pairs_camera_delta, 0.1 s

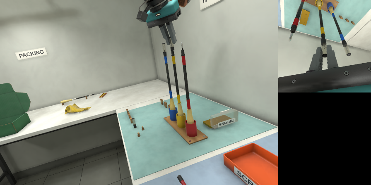R 120 -196 536, 45 70 56, -76 -3 65, 12. Base. Camera 1092, -20 -94 -28

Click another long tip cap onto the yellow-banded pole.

position x=+1 y=+6 z=+2 grip=-12 | base forward=+0 left=+0 turn_left=+0.0
